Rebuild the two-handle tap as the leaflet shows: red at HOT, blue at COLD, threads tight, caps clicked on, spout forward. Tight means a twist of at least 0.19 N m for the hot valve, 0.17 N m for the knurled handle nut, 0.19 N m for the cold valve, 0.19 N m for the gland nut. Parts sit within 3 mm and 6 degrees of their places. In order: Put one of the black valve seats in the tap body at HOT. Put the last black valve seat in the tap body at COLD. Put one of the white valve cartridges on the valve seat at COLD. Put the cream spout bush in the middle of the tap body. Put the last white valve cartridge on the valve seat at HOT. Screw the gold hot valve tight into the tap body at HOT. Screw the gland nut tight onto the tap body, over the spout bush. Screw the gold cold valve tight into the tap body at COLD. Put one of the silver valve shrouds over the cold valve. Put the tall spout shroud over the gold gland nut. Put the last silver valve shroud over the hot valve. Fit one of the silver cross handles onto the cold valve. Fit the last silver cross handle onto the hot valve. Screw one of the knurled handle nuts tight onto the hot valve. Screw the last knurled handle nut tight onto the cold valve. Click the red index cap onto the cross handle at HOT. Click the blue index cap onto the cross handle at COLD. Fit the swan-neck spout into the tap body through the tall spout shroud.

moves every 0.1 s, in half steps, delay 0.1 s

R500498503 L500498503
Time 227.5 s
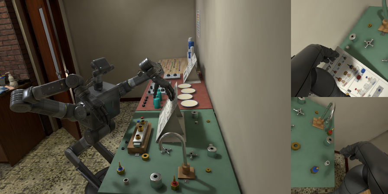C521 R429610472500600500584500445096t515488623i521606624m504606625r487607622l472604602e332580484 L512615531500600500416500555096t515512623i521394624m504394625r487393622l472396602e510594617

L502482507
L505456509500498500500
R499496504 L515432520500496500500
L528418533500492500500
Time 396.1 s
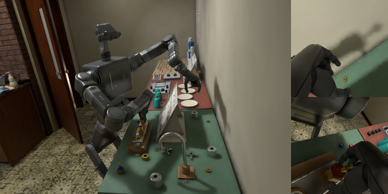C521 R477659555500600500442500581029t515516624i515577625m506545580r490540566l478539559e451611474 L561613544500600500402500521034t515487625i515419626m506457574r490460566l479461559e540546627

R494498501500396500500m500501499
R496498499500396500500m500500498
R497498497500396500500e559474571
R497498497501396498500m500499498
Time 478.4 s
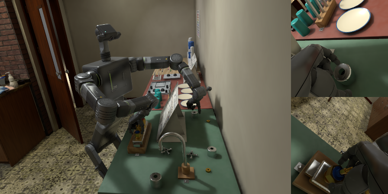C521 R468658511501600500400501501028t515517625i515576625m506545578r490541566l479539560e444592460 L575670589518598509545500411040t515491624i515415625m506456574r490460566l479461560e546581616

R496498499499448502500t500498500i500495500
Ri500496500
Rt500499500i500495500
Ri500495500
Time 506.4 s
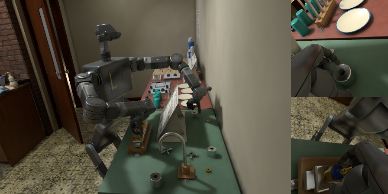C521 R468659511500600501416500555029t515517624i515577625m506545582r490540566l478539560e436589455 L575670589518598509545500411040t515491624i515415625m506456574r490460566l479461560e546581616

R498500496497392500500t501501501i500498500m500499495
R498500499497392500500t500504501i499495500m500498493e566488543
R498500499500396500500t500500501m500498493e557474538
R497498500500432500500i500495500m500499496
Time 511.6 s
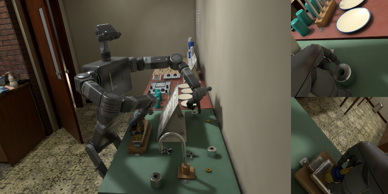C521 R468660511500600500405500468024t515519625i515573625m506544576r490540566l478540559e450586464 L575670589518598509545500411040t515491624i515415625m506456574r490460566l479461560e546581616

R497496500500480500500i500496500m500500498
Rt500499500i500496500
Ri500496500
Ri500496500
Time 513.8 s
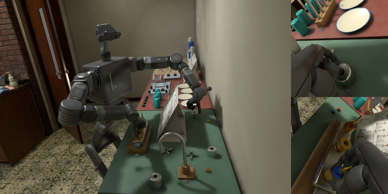C521 R469660511501600500534500594018t514524624i515569626m506545563r490542557l478542551e403586446 L575670589518598509545500411040t515491624i515415625m506456574r490460566l479461560e546581616

Rt501498500i500500499m500500501
R493500499498490499500t501497500i500499500
R494500501498456499500t501497500i500500499e534498502
R494500501498422499500t500494500i500504500m500500502r500500502l500499501
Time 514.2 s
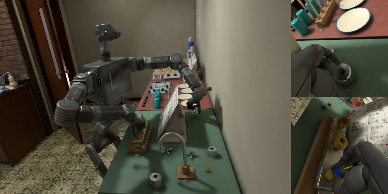C521 R469660510500600500533500594022t515522624i514572626m506545564r490541557l478542552e405586446 L575670589518598509545500411040t515491624i515415625m506456574r490460566l479461560e546581616

R493500502500406500500i501506499m500498505l501498504
R495500503500402500500t500504500i501500500m500498511r500500509l501497508
R492502504500402500500i501500500m500499510e588504522
R493504502500412500500i500501500e582502526
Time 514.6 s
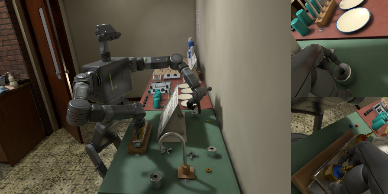C521 R469659510501600500476500597026t515518624i515576625m506543567r491540561l479540556e417587448 L575670589518598509545500411040t515491624i515415625m506456574r490460566l479461560e546581616

R492506501499446502500t500504500m500502505
hold
Rt500504500i500494500l500500499
Rt501514497i502483498m500501501r500500497l500500498
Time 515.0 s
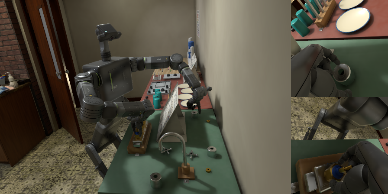C521 R469659511500600500440500580021t516523624i515577625m506542570r490541566l479539560e428587451 L575670589518598509545500411040t515491624i515415625m506456574r490460566l479461560e546581616

Rt502524493i503474494m500501498l501500497
R490504500500498500500t502526491i503477493m500500497
Rt503529490i503475492m500500497r499500497l501501497
Rm500500497
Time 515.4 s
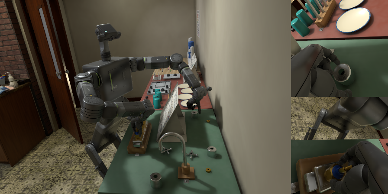C521 R469659511500600500439500579016t515525624i516569625m506543568r491540563l479539557e428587451 L575670589518598509545500411040t515491624i515415625m506456574r490460566l479461560e546581616

R493504499500504500500m500500497r500500497l500500498
R492504501500522500500m500500497r500500497l500500498
R492504501500540500500
R493504499500548500500m500501498r500501497l500501498e457500486
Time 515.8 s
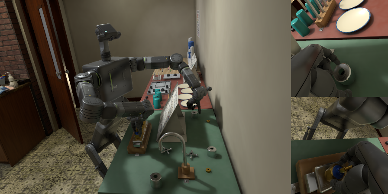C521 R469660511500600500447500585016t514525624i516569625m506543565r490540560l479539554e424588450 L575670589518598509545500411040t515491624i515415625m506456574r490460566l479461560e546581616

R493504499500548500500
R492504501500550500500
R492504501500550500500m500501499r500501498l500501499
R493504499500550500500
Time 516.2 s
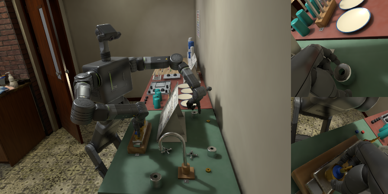C521 R469660511500600500476500597016t513526624i516570625m506544564r490541558l479540553e417587448 L575670589518598509545500411040t515491624i515415625m506456574r490460566l479461560e546581616

R493504499500550500500t507528491l500501499e455496492
R494504501501550498500t509528491r499501499l500501499
R494502501501550498500
R494502501500550500500
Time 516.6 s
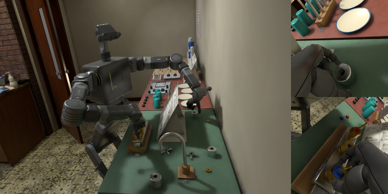C521 R469660511500600500511500599017t511526624i517570625m506545563r490542556l478542551e408586446 L575670589518598509545500411040t515491624i515415625m506456574r490460566l479461560e546581616

R494504501500548500500t511528491e467488496
R494502501500538497500t513528491
R494502501500526497500
R494502501498520499500t515529490
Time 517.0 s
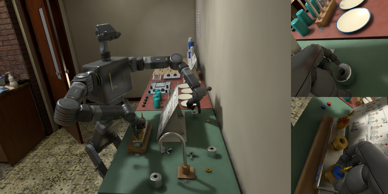C521 R469660511500600500540500591016t509526624i518570625m506545563r490543556l478542551e402584446 L575670589518598509545500411040t515491624i515415625m506456574r490460566l479461560e546581616

R496502499500520500500
R497498500500498500500
Rt518529490
hold
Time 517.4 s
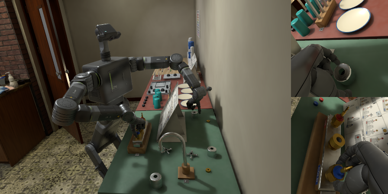C521 R469660511499600501547500588016t508526623i519570625m506545563r490543556l478542551e401584446 L575670589518598509545500411040t515491624i515415625m506456574r490460566l479461560e546581616

hold
Rt518529489
Rt514526492i500478493
Rt507511498i499491498
Rt500499500i500501500
hold
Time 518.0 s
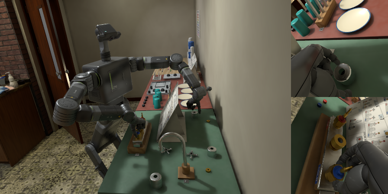C521 R469660511499600500544500590017t509525624i518570625m506545563r490543556l478542551e401584446 L575670589518598509545500411040t515491624i515415625m506456574r490460566l479461560e546581616

Rt501498500i500502500
Rt501498500
Rt501495500i500504500m500500501
Rt503492500i498507500m500501504r500499502l500500503
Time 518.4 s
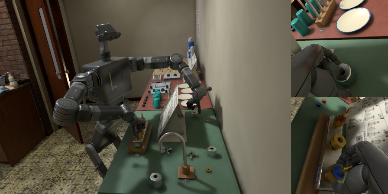C521 R469660511499600500545500589021t509523624i518573625m506545563r490543556l478542551e401584446 L575670589518598509545500411040t515491624i515415625m506456574r490460566l479461560e546581616

Rt504494500m500498508r500498506l501498505
Rt504497501i497502500m500496509r500499504l501498506
Ri498498500m500499510r500499506l501499503
Rt502500500m500501510r500499505l500500502
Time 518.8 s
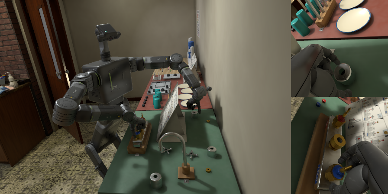C521 R469659510500600500545500589029t514516624i515578625m506542571r490541561l478540557e401584446 L575670589518598509545500411040t515491624i515415625m506456574r490460566l479461560e546581616

Rl500500502
Rm500502507
Rm500503507r500500501
Rt500498500i500502500
R488482506500502500500t500493500i500508500l501499501 L492492509
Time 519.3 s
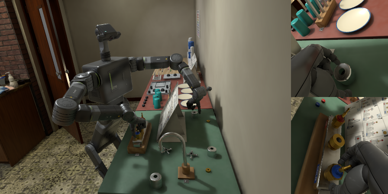C521 R469659510500600500546500589028t515516624i515577625m506543575r490540565l478540558e401584446 L575670589518598509545500411040t515491624i515415625m506456574r490460566l479461560e546581616

R482452503500504500500t500489500i500511500m499502502 L486486520
R456440500498512499500 L484492523
R428446496500524500500m500499496 L488502518
R414468476498534499500m500497496 L491504511
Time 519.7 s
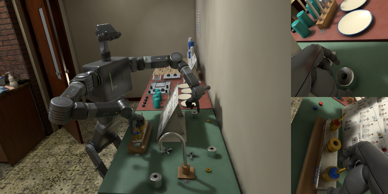C521 R466652510500600500549500587045t515507624i515587625m506547581r490540566l479539559e395581446 L573669592518598509545500411040t515491624i515415625m506456574r490460566l479461560e546579620

R424488451498542499500m500498495
R454506427500544500500m500499496
R485516411502542501500
R514520403500536500500
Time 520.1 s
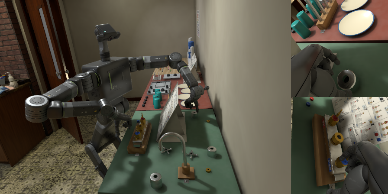C521 R450648501501600500572500570046t515505624i515588625m506544575r490540566l479539559e366580453 L572670593518598509545500411040t515491624i515415625m506456574r490460566l479461560e546580621

R531522404500532500500
R543522406500528500500
R547520410499524502500
R553518412497522500500e545498480
